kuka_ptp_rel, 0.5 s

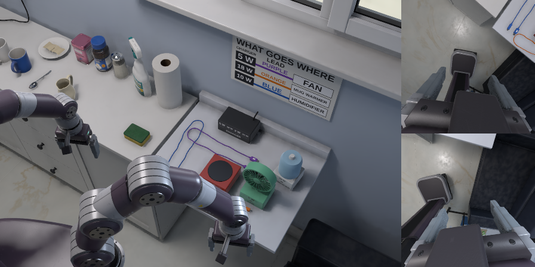R joints 72 19 18 109 0 35 -72, 174 -529 310, 0 0 -100, 0 -100 0, 94. L joints -30 28 6 102 0 45 30, 414 -14 341, 0 0 -100, 0 -100 0, 94. Torso joints 855. Base. Camera -358 -561 1575, 58 12 -80, 16 -99 -2

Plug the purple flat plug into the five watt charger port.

R: PTP_REL {A1 -0.32, A2 0.77, A3 -0.12, A4 -0.78, A5 -0.17, A6 0.36, A7 0.45}
L: PTP_REL {A1 -0.19, A2 0.74, A3 -0.18, A4 -0.89, A5 -0.11, A6 0.56, A7 0.26}
SET_base({forward 18.3, left -12.7, turn_left -1.06})
